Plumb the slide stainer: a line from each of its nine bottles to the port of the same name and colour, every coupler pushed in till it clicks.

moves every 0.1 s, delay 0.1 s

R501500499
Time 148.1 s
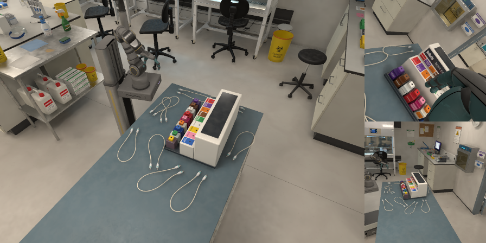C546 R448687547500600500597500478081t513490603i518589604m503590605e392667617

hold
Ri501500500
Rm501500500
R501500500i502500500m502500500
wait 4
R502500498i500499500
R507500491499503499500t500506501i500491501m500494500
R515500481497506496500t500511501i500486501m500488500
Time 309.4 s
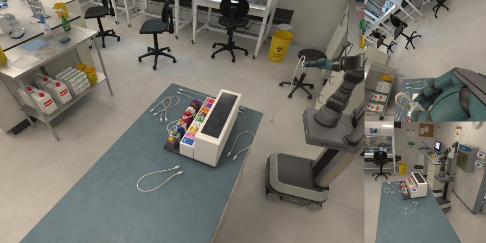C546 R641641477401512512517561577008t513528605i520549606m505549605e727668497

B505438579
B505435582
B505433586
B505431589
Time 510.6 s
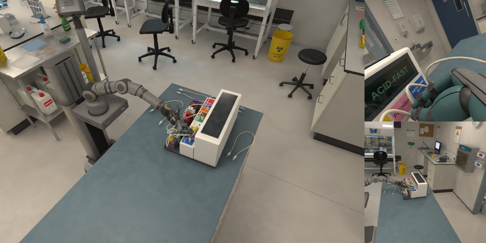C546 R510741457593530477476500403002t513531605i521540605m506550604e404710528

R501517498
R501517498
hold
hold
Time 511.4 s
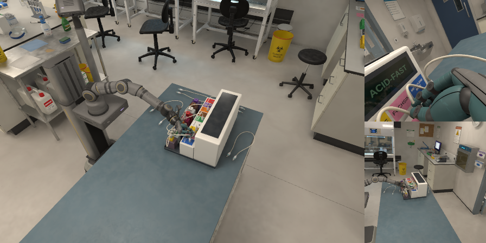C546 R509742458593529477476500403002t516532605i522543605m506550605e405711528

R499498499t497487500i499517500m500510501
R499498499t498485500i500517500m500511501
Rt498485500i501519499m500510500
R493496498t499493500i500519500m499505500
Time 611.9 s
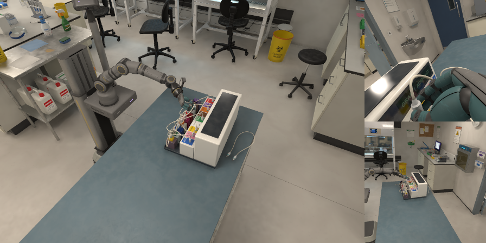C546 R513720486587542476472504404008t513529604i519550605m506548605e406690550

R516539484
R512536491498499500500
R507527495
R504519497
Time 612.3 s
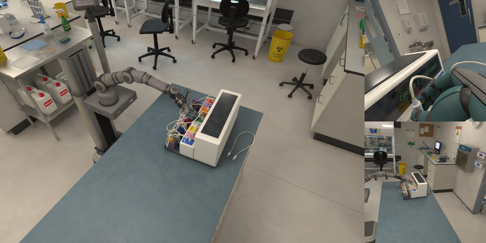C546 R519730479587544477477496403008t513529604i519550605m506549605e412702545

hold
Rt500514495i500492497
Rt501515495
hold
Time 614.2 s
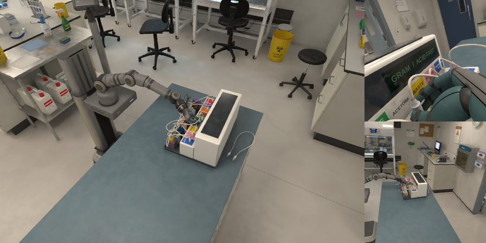C546 R520740479587543478476497403008t513529604i520549605m506549605e414707545

R500505499
R500504500
hold
hold
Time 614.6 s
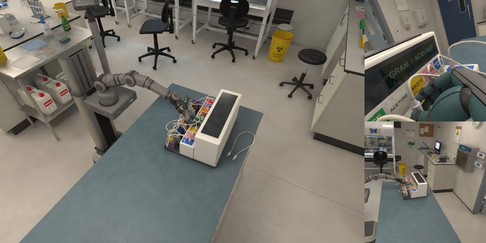C546 R520742479587543478476497403008t513529604i520549605m506548605e414707545

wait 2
Rm499492497
Rt501511497i499496499m499496498
Rt500501499i499502500m500503499
Rt500495500i500506500m500507500
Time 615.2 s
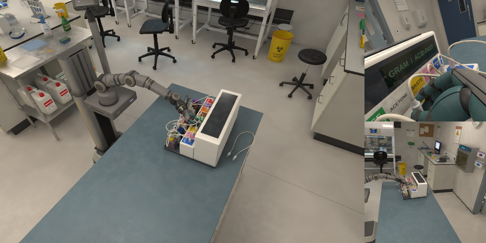C546 R520742479587543478476497403008t513528604i520550605m505549605e414708545

Rt500494500i500506500m500507500
Rt500494501i500505500
R499499499t500497500i500502500
Rt500499500
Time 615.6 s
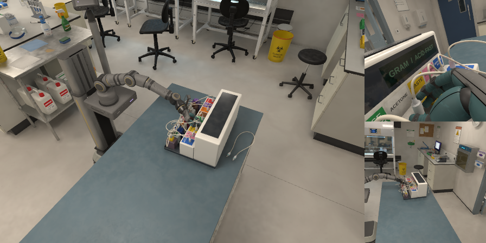C546 R520742479587543478476497403020t513523604i520556605m505556605e414708545

R499499499500500499500
R500498499500500496500e502500507
R500496499500500492500
R500495500500500490500
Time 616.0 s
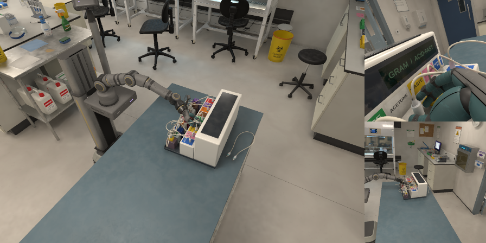C546 R520742479588541478476498403022t513522604i520557605m505556605e414707546

R500495500499500489500
hold
R499498499500499495500
hold
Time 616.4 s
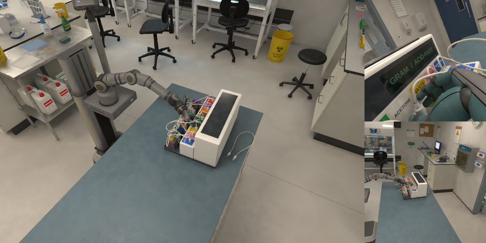C546 R520741479592532477476500403022t513522604i520557605m505556605e416707549

hold
R500499499500500500500
hold
Ri500499500
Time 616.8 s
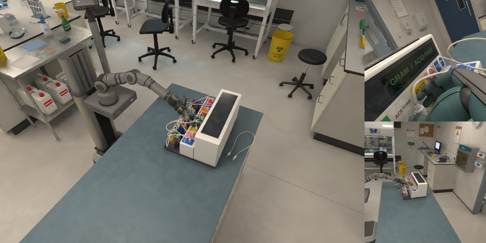C546 R520740479593531478477500403022t513522604i520557605m505556605e416707550

R499500500
hold
hold
hold
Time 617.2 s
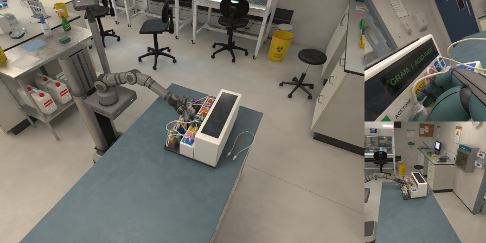C546 R520740479593531478477500403021t513522604i520556605m505556605e416707550

Rt500505500i500496500m500496500
hold
Ri500495500m500496500
Rt500504500i500495500m500496500
Rt500504500i500495500m500496500
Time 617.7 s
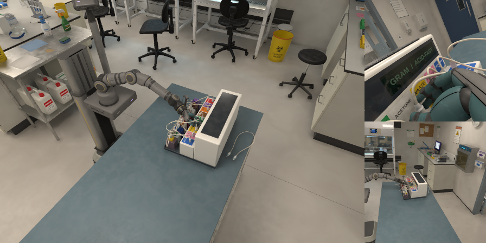C546 R520740479593531478477500403014t513526604i520552605m505553605e416707550

Rt500502500i500495500m500495500
Rt500499500i500495500m500501500
Ri500495500
Ri500494499
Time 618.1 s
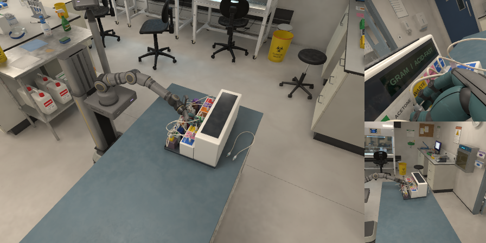C546 R520740479593531478477500403009t513527605i520547606m505550606e416707550

Ri499494499
Rt500503499i499496499m500499500
Rt501515496i497494498m500494498
Rt502525490i496489495m500489495
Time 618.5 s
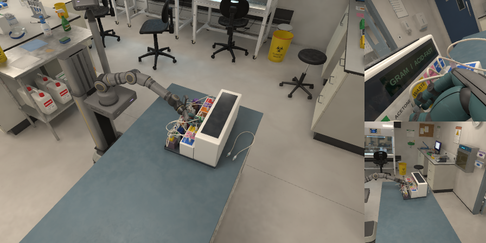C546 R520740478593531478477500403010t513525605i521543606m505552605e416707550

Rt504531486i495485493m499487493
Rm499487494
hold
Rt504529486
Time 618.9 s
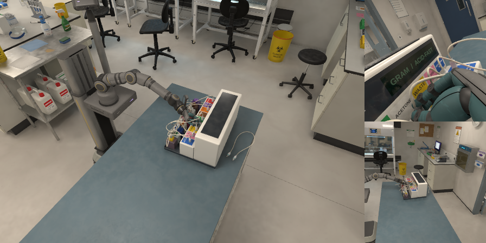C546 R520740479593531478477500403003t512529604i520542605m505549604e416707550

Ri495485493
Rt504530486m499487494
hold
R500501499
R500504499t504531485m497486493
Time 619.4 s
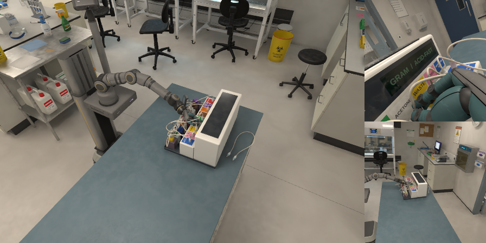C546 R520740479593531478477500403003t512529604i520541605m507548605e416707550

R500506499i495485492
R500509499
R501511499
R501513499
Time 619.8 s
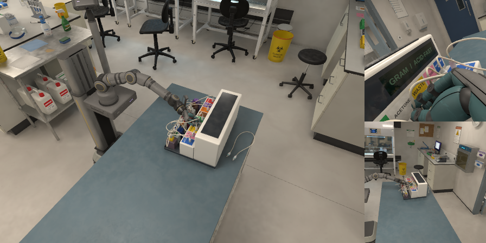C546 R520741479593530478477500403003t513529604i521541605m504548605e416707550

R501515499
R501518499
R501518499
R502517499
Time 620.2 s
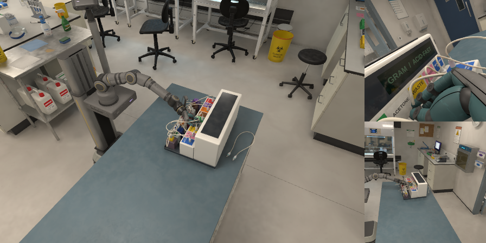C546 R520741479593529478477499403003t516530604i521542605m504548605e416708550

hold
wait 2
R501507499t500526487i494487494m500488494
R500499499t498512495i498499499m500498498
R500497499t497494499i499512500m501509500
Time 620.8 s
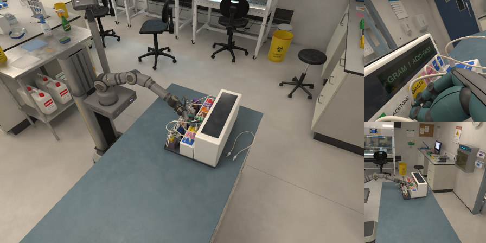C546 R520742479593529478477499403003t516530604i522542605m504548605e416709550

Rt496487500i498518500m501513501
R499497498t496485500i499518499m501513500
R498497499t498490500i498516498m500507500
R495496501t499497500i497511498m500502500
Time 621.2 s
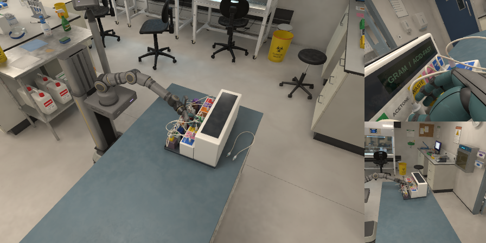C546 R520741479593531478477500403026t513520604i521557605m505560605e416707550

R489494502
R480491504i499503500
R471489506i500500501
R469489506i500498501
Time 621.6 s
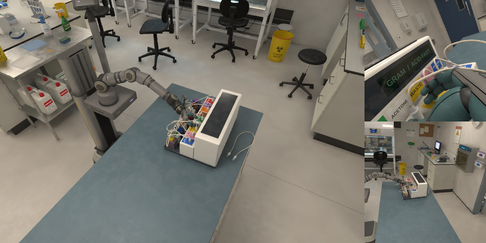C546 R517740479593531478477500403036t512517604i518568604m505562605e415703552

R473491505i501497501
R483494503i501496501
hold
Ri501497500
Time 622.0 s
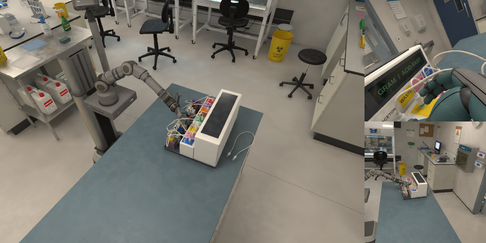C546 R509737481593531478477500403034t512517604i519566605m505562605e411695557

Ri501497500
hold
hold
R493498502t500496500i500504500m500504500
R485495506500500501500i500505500
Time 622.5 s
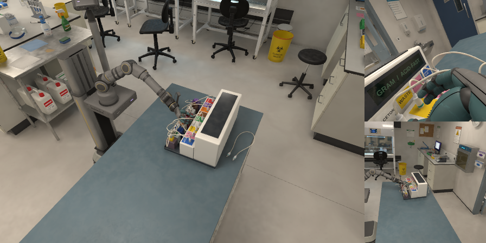C546 R508736481593531478477500403032t512517604i520561605m505562605e410694557

R472490513501500503500i500505500
R461486518501500504500i499504500m500501500
R451483523502500505500
R445482525502500506500
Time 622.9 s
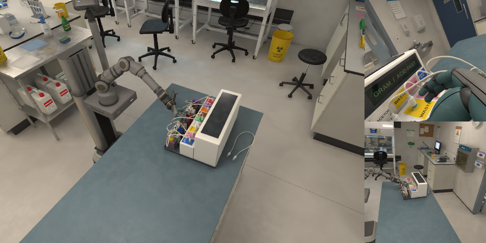C546 R501734485592533478477500403040t512513604i520566605m505566605e405687560

R444481526502500507500
R445481525502501508500i501499500
R450482523502501509500i501498500
R454483521502500510500
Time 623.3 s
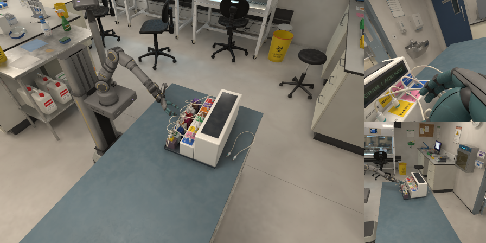C546 R486729492590538479477500403041t512513604i519568605m505566605e389674564

R458484519503500511500
R460485518503500512500
R461484518503500513500
R463483520502500515500
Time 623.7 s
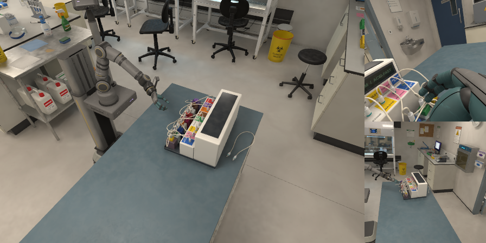C546 R470723500585549479476500403040t512513604i520566605m505566605e372667564

R474481521500500518500
R490479523497500521500
R515477526493499525500
R535477530490497528500
